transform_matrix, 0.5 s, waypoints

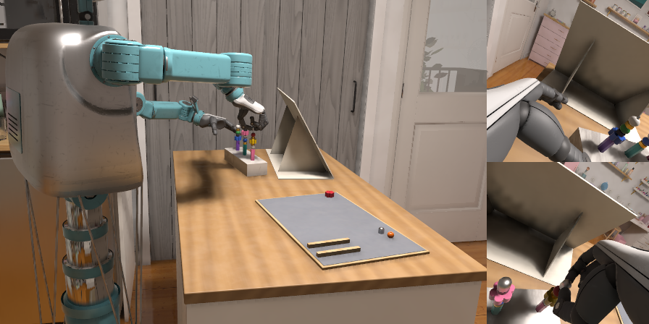R 577 -50 149, 13 12 -98, 69 -73 0, 2, tips 18 34 106, 19 58 108, 6 44 66. L 635 193 94, -8 -92 -37, -99 4 12, 96, tips 15 12 123, 21 -106 124, 4 -106 125. Base. Camera -360 -1256 463, 57 77 -27, 81 -59 2
right matrix: 0.717 0.686 0.126 0.577 0.675 -0.728 0.119 -0.050 0.173 0.000 -0.985 0.149; gripper: 0.002; thumb: 0.018 0.034 0.106; index: 0.019 0.058 0.108; middle: 0.006 0.044 0.066
left matrix: 0.097 -0.992 -0.084 0.635 -0.378 0.041 -0.925 0.193 0.921 0.121 -0.371 0.094; gripper: 0.096; thumb: 0.015 0.012 0.123; index: 0.021 -0.106 0.124; middle: 0.004 -0.106 0.125
base: 0.000 0.000 0.000

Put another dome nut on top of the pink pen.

right matrix: 0.717 0.686 0.128 0.578 0.675 -0.728 0.120 -0.049 0.175 0.000 -0.985 0.142; gripper: 0.000; thumb: 0.018 0.036 0.105; index: 0.019 0.054 0.106
